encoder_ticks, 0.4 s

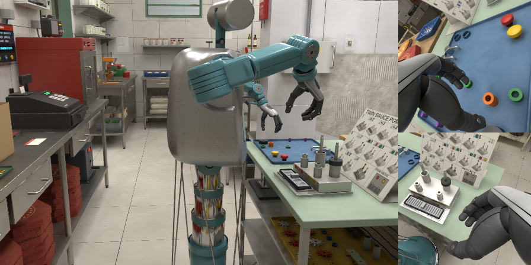R joints 96 107 -73 134 -63 77 -145, 258 -323 334, -35 43 -83, 94 13 -33, 40, tips 15 19 125, 21 74 125, 4 74 125. L joints 60 96 -90 99 129 -32 -66, 346 479 97, 0 0 -100, -78 63 0, 62, tips 15 -8 125, 24 -85 126, 6 -85 125. Torso joints 403. Base. Camera -53 -1414 529, 1 97 -23, 100 -1 0
3145,3268,1216,3573,1335,2927,395,40,15,19,125,21,74,125,4,74,125,2735,3141,1026,3177,3516,1685,1300,62,15,-8,125,24,-85,126,6,-85,125,403,0,0,2048

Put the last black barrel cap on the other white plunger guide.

3143,3267,1217,3572,1335,2927,394,40,15,19,125,21,74,125,4,74,124,2813,3147,877,3084,3670,1701,1142,62,15,-9,124,23,-86,126,6,-85,125,402,0,0,2048
